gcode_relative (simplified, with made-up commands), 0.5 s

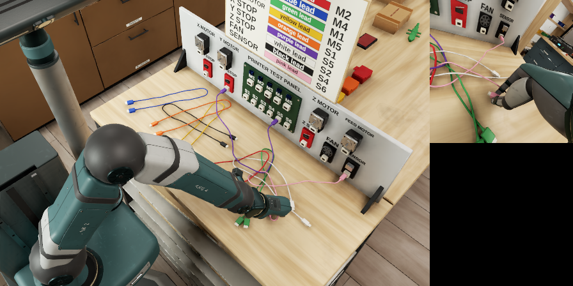R 254 497 26, -19 13 -97, 66 75 -3, 2, tips 16 32 125, 16 54 126, 6 45 63. Base. Camera 525 26 1009, -45 42 -78, 69 72 -1

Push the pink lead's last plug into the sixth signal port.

G91 G1 X-1.1 Y-0.7 Z-17.7 A1.6 B1.1 C-2.0 S0.0
M100 (thumb) 0.1 -4.7 1.2
M100 (index) 0.0 3.2 1.1
M100 (middle) 0.0 -1.2 3.3
